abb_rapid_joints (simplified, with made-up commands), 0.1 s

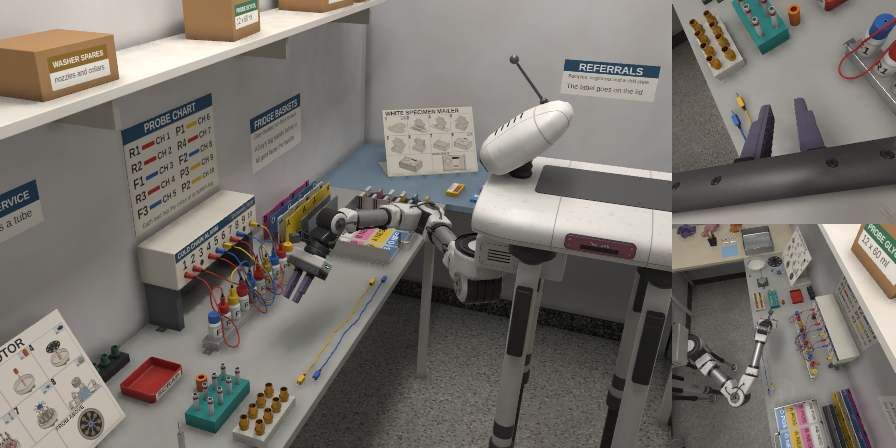R joints 59 90 -74 122 -76 60 -7, 691 151 1017, 23 65 -72, 94 -34 0, 24. Torso joints 598. Base. Camera 18 1495 1934, 34 -84 -43, -93 -38 0
MoveAbsJ [59.2,90.3,-73.9,121.9,-76.1,60.1,-6.7], v10, fine, tool0;
g_MoveTo 23.9;
Set_torso [598.3];
Set_base [0.0,0.0,0.0];

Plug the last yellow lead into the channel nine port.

MoveAbsJ [56.3,86.0,-77.7,124.7,-76.3,59.3,-14.2], v400, fine, tool0;
